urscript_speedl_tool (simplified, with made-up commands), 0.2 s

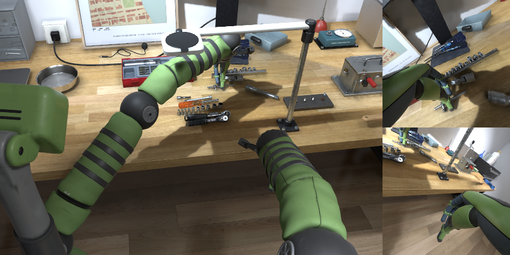R 234 803 688, 0 100 0, 60 0 80, 26, tips 15 21 147, 23 61 144, 6 61 143. L 113 807 1165, 1 100 -4, 18 -4 -98, 16, tips 15 -27 147, 23 -57 144, 6 -59 143. Camera 1628, 0 66 75, 100 0 0

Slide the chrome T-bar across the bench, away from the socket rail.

right: speedl(in_tool([0.000, 0.000, 0.000, 0.00, 0.00, 0.00]), a=5)
right: rq_move(199)
right: set_thumb([0.000, 0.000, 0.000])
right: set_index([0.000, 0.000, 0.000])
right: set_middle([0.000, 0.000, 0.000])
left: speedl(in_tool([0.005, -0.003, 0.009, -0.03, -0.01, -0.10]), a=5)
left: rq_move(221)
left: set_thumb([0.000, 0.016, 0.000])
left: set_index([0.000, 0.000, 0.000])
left: set_middle([0.000, 0.005, 0.000])
